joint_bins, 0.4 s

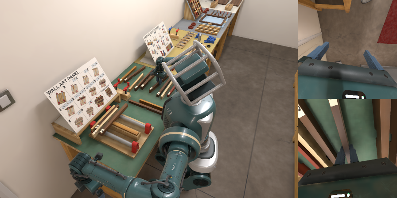R joints 91 104 -105 100 -93 76 -69, 285 -570 26, 0 0 -100, 92 -40 0, 14. L joints -2 118 3 104 117 -84 78, 370 448 230, 0 -1 -100, -90 43 0, 110. Torso joints 321. Base. Camera 69 730 1059, 17 -71 -68, -97 -23 1

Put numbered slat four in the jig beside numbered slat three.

145 127 147 155 129 164 153 1 128 128 128 128 128 128 128 255 128 128 128 128
